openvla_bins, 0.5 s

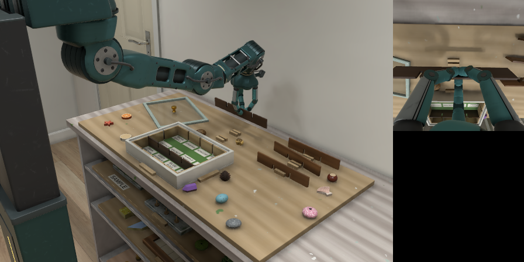R 172 -78 1442, 1 90 44, 18 43 -88, 1, tips 0 -7 151, 6 3 151, -11 6 153. Base. Camera 694, -1 -90 -45

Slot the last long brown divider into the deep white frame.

128 103 116 128 128 128 7 128 128 128 128 128 128 128 128 128 128 128 128
